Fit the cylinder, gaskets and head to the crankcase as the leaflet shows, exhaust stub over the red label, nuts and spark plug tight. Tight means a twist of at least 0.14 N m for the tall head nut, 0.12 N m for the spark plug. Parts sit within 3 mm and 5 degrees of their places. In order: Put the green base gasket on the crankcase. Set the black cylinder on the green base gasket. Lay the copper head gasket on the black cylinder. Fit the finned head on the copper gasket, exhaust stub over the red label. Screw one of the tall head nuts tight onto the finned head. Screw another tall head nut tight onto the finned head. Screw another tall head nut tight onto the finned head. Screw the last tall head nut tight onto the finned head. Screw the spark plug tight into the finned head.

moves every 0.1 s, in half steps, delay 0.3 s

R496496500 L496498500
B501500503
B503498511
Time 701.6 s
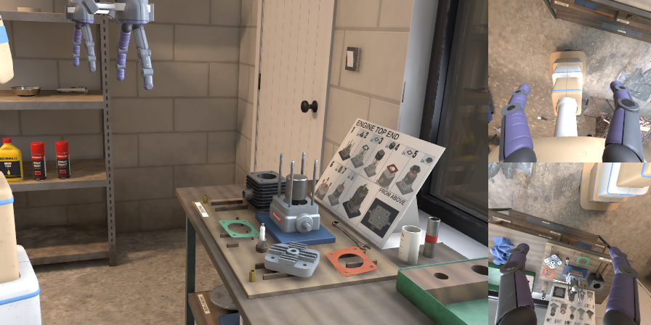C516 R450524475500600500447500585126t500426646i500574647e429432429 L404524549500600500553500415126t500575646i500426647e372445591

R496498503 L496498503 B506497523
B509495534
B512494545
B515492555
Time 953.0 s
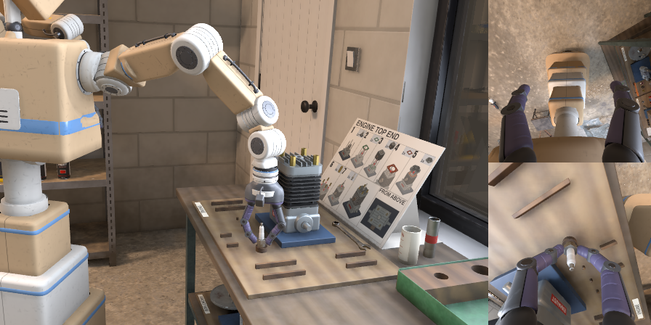C516 R517622516500600500403500523017t500485646i500518646e474512523 L369580641500600500598500481126t500575646i500426647e316502648

hold
hold
R496472500500496500500
R496444500500484500500
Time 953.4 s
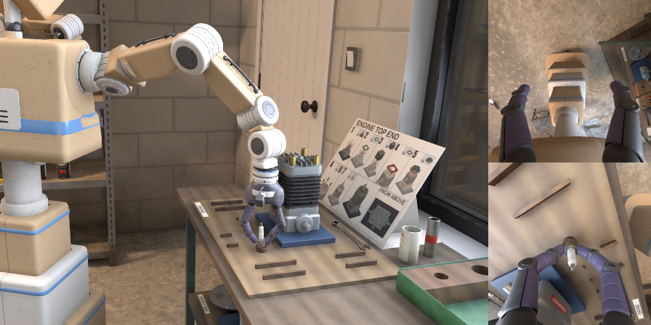C516 R517622516500600500403500523015t500486646i500518646e474512523 L369580641500600500598500481126t500575646i500426647e316501648

R496414498500452500500
R500392500500416500500
R501378503500394500500
R502374508500388500500
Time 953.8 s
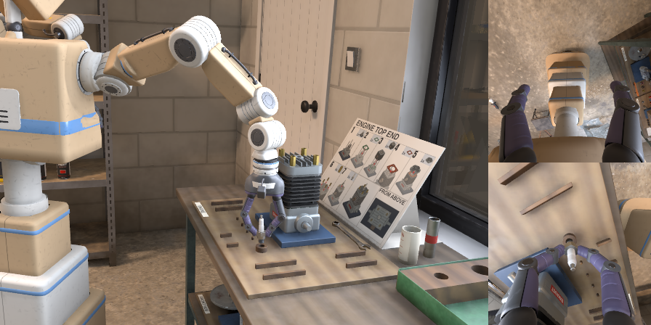C516 R517615516500600500401500515015t500486646i500518646e473507524 L369580641500600500598500481126t500575646i500426647e316501648

R505376512502388501500
R509374516502386501500
R514376524502384501500
R520384534500388500500
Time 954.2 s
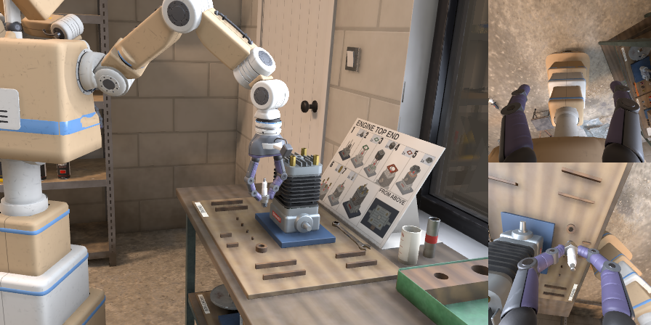C516 R517591517501600499417500445015t500486646i500518646e468490532 L369580641500600500598500481126t500575646i500426647e316502648

R530392549500386500500
R540408563502386501500
R552440579502386501500
R563474589500386500500
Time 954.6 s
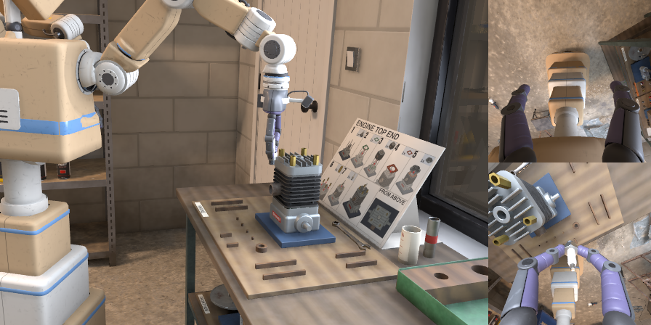C516 R522564525501600499494499400015t500486646i500518646e463477547 L369580641500600500598500481126t500575646i500426647e316501648

R559518583500392500500
R552546567503400499500
R531558540503426499500
R510552515503454499500
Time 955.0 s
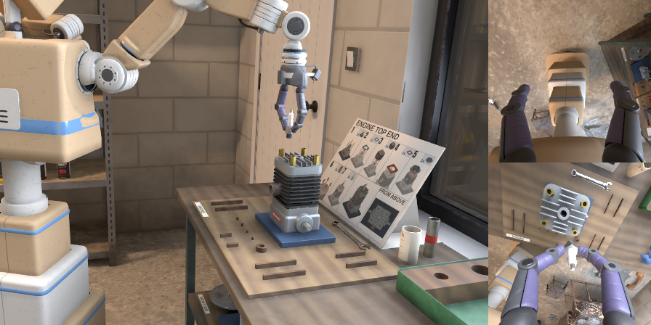C516 R534558543500600499568499427015t500486646i500518646e470481557 L369580641500600500598500481126t500575646i500426647e316501648

R497532501503478499500
R496510498
R498498499501498498500
R498496499501500498500
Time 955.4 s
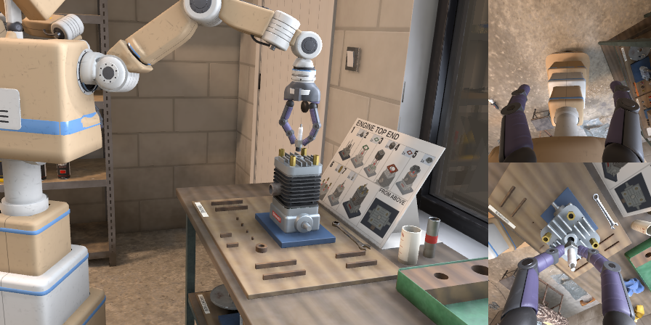C516 R539568548499600499590500457015t500486646i500518646e476486560 L369580641500600500598500481126t500575646i500426647e316501648

hold
R496498498
R496500498
R496502498
R496506498
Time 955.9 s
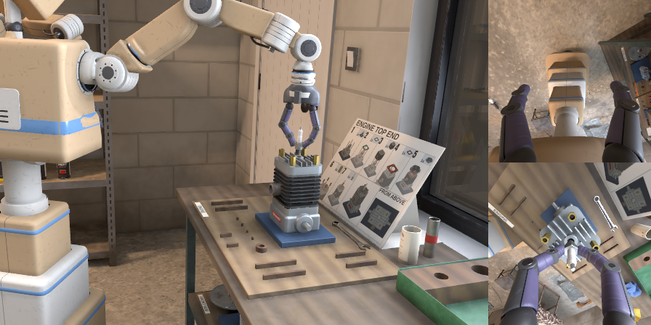C516 R539568548500600500591500459015t500486646i500518646e476487560 L369580641500600500598500481126t500575646i500426647e316501648

R496508498
R496508500
R496506500
R496506498
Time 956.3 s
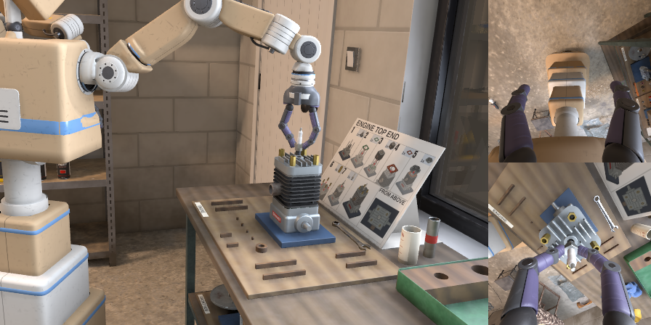C516 R539570548500600500591500459015t500486646i500518646e476487560 L369580641500600500598500481126t500575646i500426647e316501648

R496506498t500512495
R496494498
hold
hold
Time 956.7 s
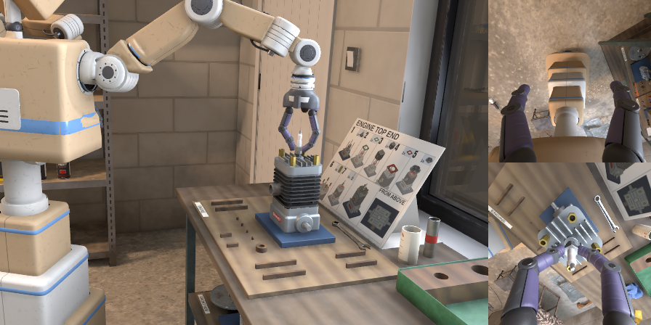C516 R539572548500600500591500459015t500486646i500518646e477488560 L369580641500600500598500481126t500575646i500426647e316501648

hold
hold
hold
hold
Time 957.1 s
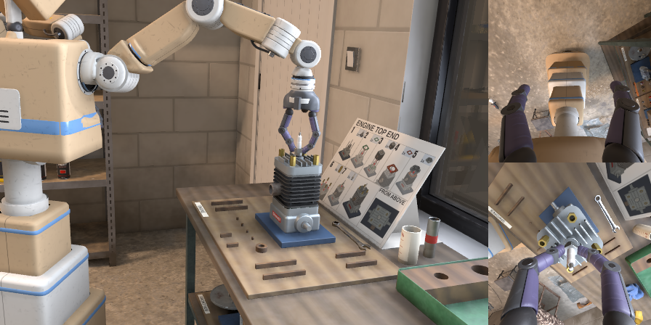C516 R539572548500600500591500459015t500486646i500518646e477488560 L369580641500600500598500481126t500575646i500426647e316501648

R498498499
hold
R498500499
R496504498
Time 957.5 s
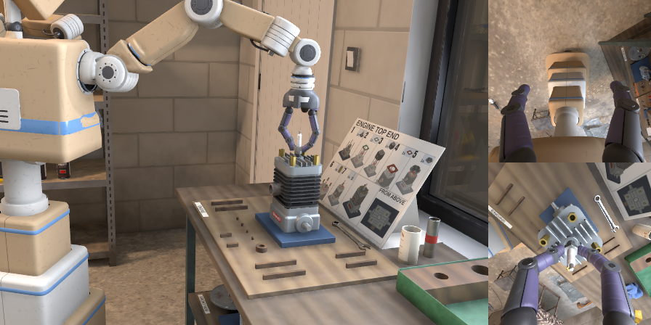C516 R539571548500600500591500459015t500486646i500517646e477488560 L369580641500600500598500481126t500575646i500426647e316501648

hold
hold
hold
R497496501500546500500
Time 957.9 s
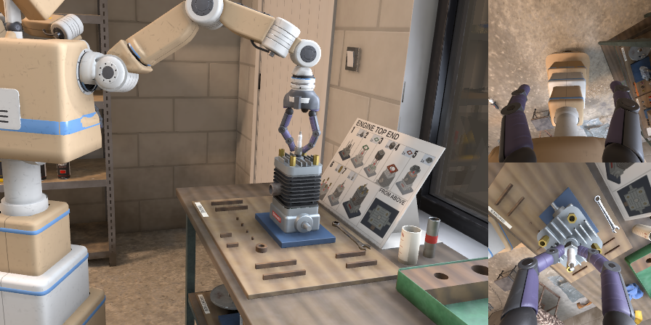C516 R539572548500600500591500459015t500486646i500517646e477488560 L369580641500600500598500481126t500575646i500426647e316501648

R497496501500594500500
R500496500500618500500
R500496500500620500500
R500498500500618500500
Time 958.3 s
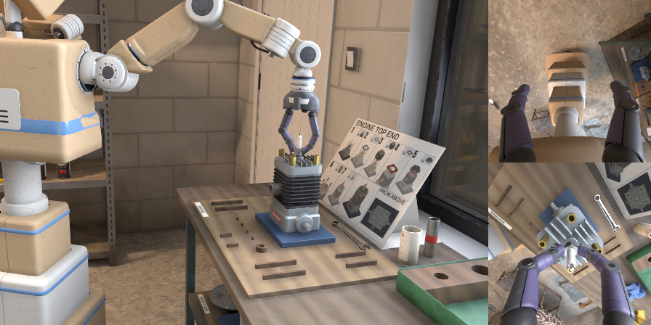C516 R539572548500600500586500450015t500486646i500517646e477488560 L369580641500600500598500481126t500575646i500426647e316501648

R500498500500618500500
R500496500500618500500
R501496498500618500500
R501498498500618500500
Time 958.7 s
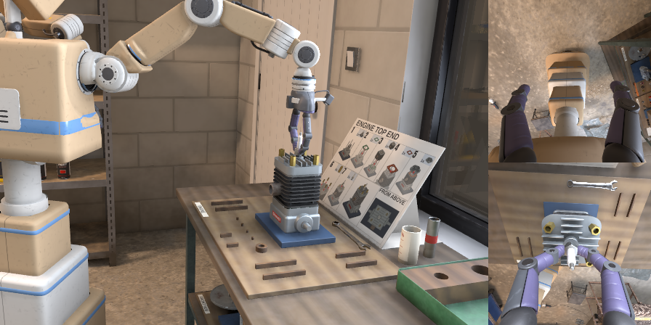C516 R539572548500600500520500402015t500486646i500517646e476488557 L369580641500600500598500481126t500575646i500426647e316501648

R501496498500618500500
R499496497498620499500
R499498497498620499500
R500496496500618500500
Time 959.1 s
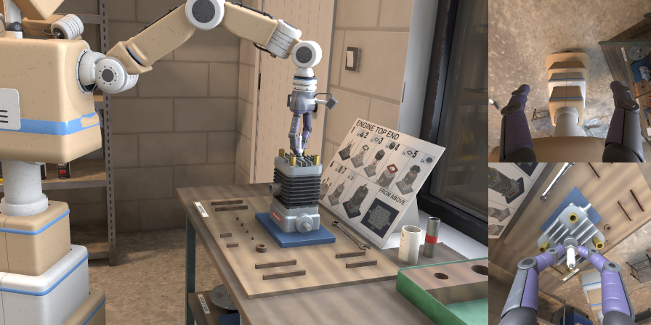C516 R540572548499600500432500426015t500486646i500518646e477490554 L369580641500600500598500481126t500575646i500426647e316501648

R498496495500620500500
R497498496500618500500
R497496496498616499500
R497496496500616500500i500480491
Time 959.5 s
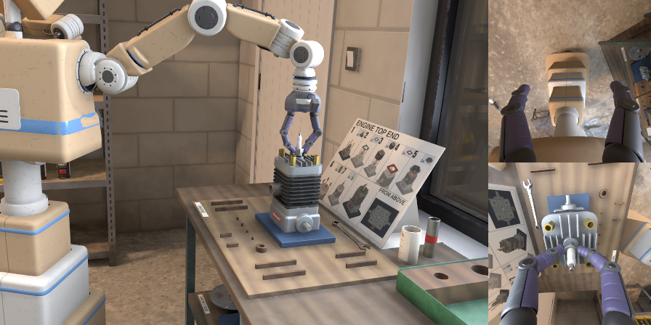C516 R540572548500600501400500503015t500486646i500518646e479492552 L369580641500600500598500481126t500575646i500426647e316501648

R497498496500618500500
R496498495500618500500
R495496497500618500500
R495496497500620500500e510514508
